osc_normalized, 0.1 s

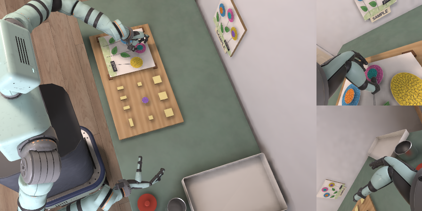R 370 -328 202, 73 68 5, 64 -67 -38, 81, tips 13 -10 103, 18 89 104, 3 90 105. L 565 240 42, 8 -23 -97, -94 -35 0, 27, tips 14 -12 91, 13 -68 91, 5 -36 61. Base. Camera 181 -541 1465, 22 31 -92, 92 -39 9

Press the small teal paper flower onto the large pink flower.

[0.000, 0.000, 0.000, 0.000, 0.000, 0.000, -1.00, 0.000, 0.000, 0.000, 0.000, 0.000, 0.000, 0.000, 0.000, 0.000, 0.042, 0.013, -0.003, 0.054, -0.027, 0.000, 0.34, 0.000, 0.000, 0.000, 0.000, 0.000, 0.000, 0.000, 0.000, 0.000, 0.000, 0.000, 0.000]
